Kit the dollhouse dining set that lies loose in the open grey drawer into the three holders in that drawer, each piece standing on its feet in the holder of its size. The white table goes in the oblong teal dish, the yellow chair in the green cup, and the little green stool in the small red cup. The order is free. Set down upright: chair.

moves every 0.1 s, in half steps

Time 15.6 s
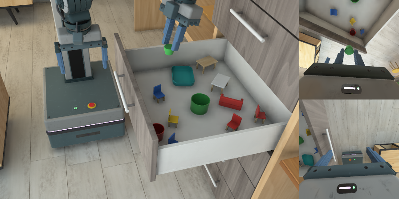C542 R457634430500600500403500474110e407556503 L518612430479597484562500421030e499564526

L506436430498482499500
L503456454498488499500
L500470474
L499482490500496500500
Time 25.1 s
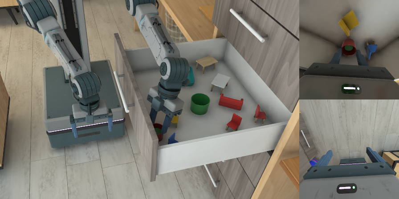C542 R457703430500600500403500474110e407626503 L513683419481597482567500426046e496616515

L502478508
L504468512502510497500
L507462516505520496500
L509462520507534493500
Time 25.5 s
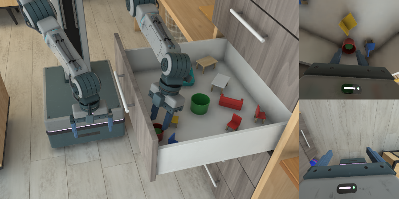C542 R457703430500600500403500474110e407626503 L514679420481597485562500422046e496617515

L512464526506542490510
L514470530507546488500
L516472531506548487500
L518474532506548487500
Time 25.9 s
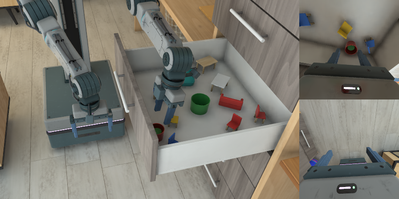C542 R457703430500600500403500474110e407626503 L516675424485599493540500408056e497616515

L519476533506548487500
L518478535504548486500
L518480535504548486500
L518480532502546485500
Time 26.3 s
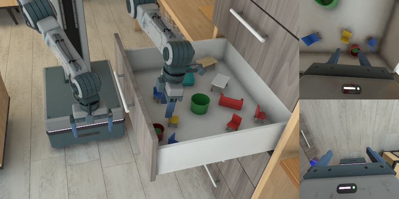C542 R457703430500600500403500474110e407626503 L520671429491600498514500401056e496620517

L519480531502544485500
L516482527501540487500
L512486522501534491500
L508490517500524493500
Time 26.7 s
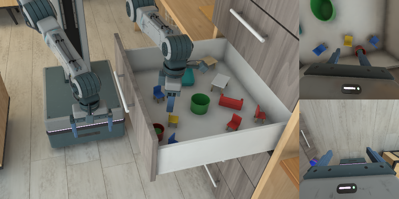C542 R457703430500600500403500474110e407626503 L523669433498600500492500400056e496625519

L504492512500516496500
L502494508
L500494504
L499494502498502499500
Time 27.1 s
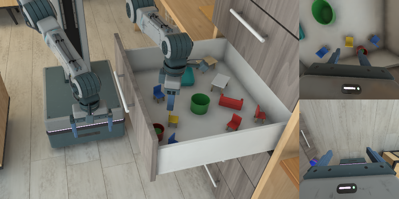C542 R457703430500600500403500474110e407626503 L523669434500600500486500401056e496626520

hold
L498496503
hold
hold
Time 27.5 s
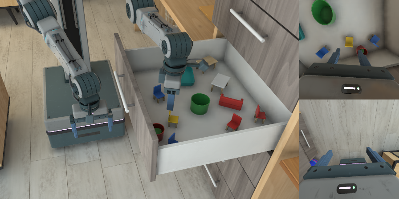C542 R457703430500600500403500474110e407626503 L523669434500600500486500401056e496627520

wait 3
L497496501
L498496499
hold
hold
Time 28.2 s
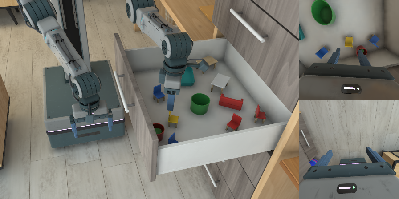C542 R457703430500600500403500474110e407626503 L523669434500600500486500401056e496626520

hold
L498508503
L498522503500502500500
L496540502
L497550501500502500497
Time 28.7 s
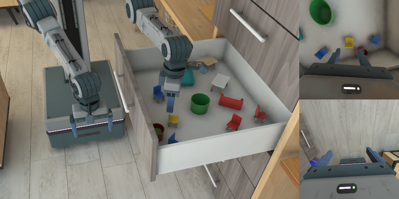C542 R457703430500600500403500474110e407626503 L523672434500600500485500401056e496627520

L497552501
L499544502
L498532503
L498520503500502500497
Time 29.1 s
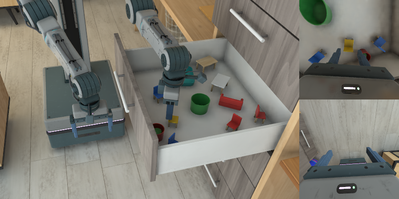C542 R457703430500600500403500474110e407626503 L523680434500600500485500401053e496627521

hold
L496502502500500500497
hold
L498498503501500498497
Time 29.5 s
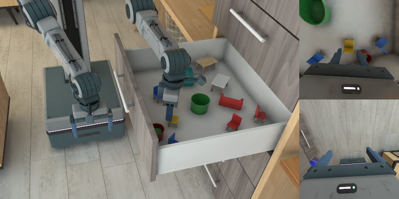C542 R457703430500600500403500474110e407626503 L523682434499600500485500401047e495628521

L499496502
L499496502
hold
hold
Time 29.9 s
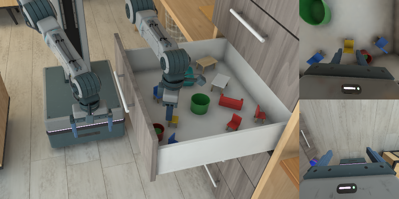C542 R457703430500600500403500474110e407626503 L523682434500600501484501401044e495627520

L498496503498500499496
hold
L498496503500500500496
hold
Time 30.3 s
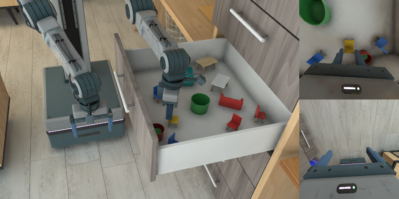C542 R457703430500600500403500474110e407626503 L523682434500600500484500401036e495628521

L499496502500500500496
hold
L499496502500500500496
hold
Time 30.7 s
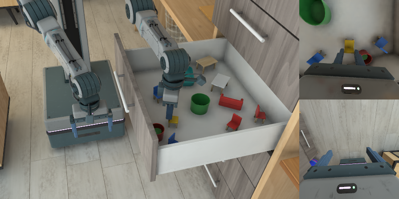C542 R457703430500600500403500474110e407626503 L523682434500600500484500401033e495627521

hold
hold
L498482503
L498466503
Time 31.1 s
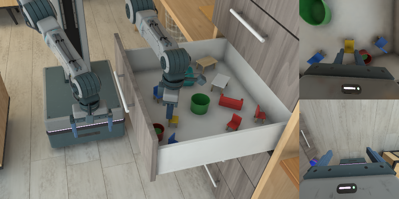C542 R457703430500600500403500474110e407626503 L523681434500600500484500401033e495627520

L505438510498502499500
L519416519500506500500
L546418543500508500500
L571434564500510500500
